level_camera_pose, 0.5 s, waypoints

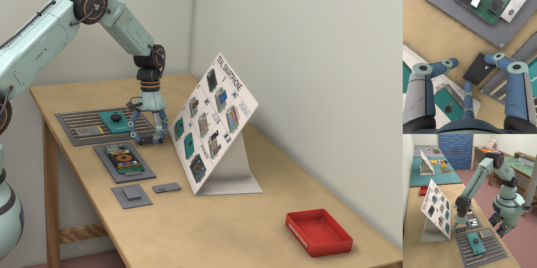R -89 884 1854, 8 98 -18, -40 20 90, 61, tips 0 -33 145, 38 17 147, -38 17 147. Base. Camera 907, 3 42 91, 100 -7 0
R478721713508598482460520590061t500500500i500500500m500500500 B500500500

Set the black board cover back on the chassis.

R471714707508598482461520590046t500500501i486497497m513497497
